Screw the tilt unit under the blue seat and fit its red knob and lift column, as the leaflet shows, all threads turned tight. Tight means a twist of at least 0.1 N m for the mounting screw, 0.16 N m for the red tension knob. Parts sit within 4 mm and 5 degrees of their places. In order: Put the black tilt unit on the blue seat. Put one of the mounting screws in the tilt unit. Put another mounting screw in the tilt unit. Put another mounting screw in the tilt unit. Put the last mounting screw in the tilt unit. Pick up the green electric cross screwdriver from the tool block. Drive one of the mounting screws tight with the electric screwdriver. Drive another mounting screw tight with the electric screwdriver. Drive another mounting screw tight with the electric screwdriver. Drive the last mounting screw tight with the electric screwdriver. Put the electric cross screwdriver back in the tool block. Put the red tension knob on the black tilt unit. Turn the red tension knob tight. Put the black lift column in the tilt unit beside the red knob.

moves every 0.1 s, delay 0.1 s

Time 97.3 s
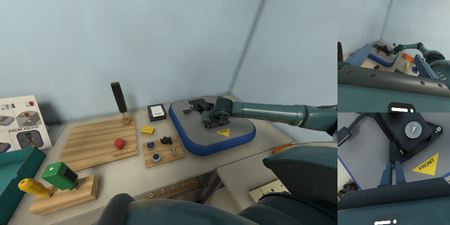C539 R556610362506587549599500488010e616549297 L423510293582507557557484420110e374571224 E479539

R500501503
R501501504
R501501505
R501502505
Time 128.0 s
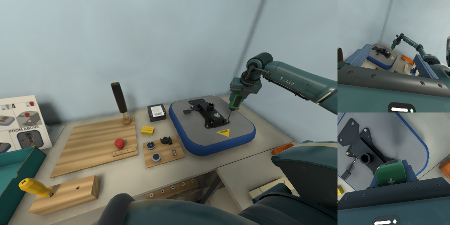C539 R590581378509594534596500473042e619543293 L423498293582507557557484420110e372561229 E479539

R499485503500499500500
R494480518502499499500
R488485534504499499500
R485490545505499499500
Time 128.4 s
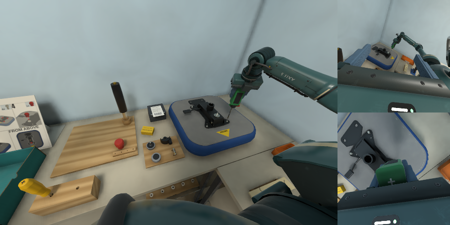C539 R589576381508594534597500475042e617543297 L423498293582507557557485420110e371561229 E479539

R484492546505499498500
R483494545505499498500
R483497545506498499500
R483501542506498499500
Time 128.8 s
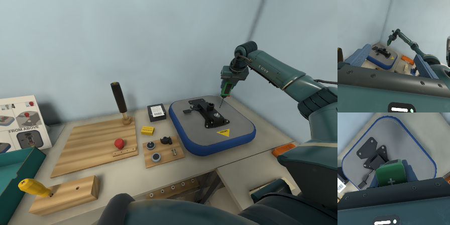C539 R582572400509591540597500477042e604544311 L423498293582507557558484420110e371561229 E479539

R484504537505499499500
R487504527504499499500
R491502517
R496500508
